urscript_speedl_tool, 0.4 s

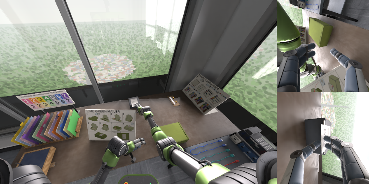R -22 819 644, -44 32 84, -15 -95 29, 8, tips 0 -14 146, 12 10 147, -12 12 147. L 22 715 221, 74 56 37, -50 83 -24, 39, tips 0 29 146, 12 -28 147, -12 -28 146. Base. Camera 896, 0 69 73, 100 0 0

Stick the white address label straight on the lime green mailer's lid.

speedl(in_tool([0.000, 0.000, 0.000, 0.00, 0.00, 0.00]), a=5) # right
rq_move(255) # right
set_thumb([0.000, 0.011, 0.000]) # right
set_index([0.000, -0.011, -0.003]) # right
set_middle([0.000, -0.013, 0.000]) # right
speedl(in_tool([0.001, 0.000, 0.000, 0.00, 0.00, 0.00]), a=5) # left
rq_move(176) # left
set_thumb([0.000, 0.000, 0.000]) # left
set_index([0.000, 0.000, 0.000]) # left
set_middle([0.000, 0.000, 0.000]) # left
set_base([0.000, 0.000, 0.000])
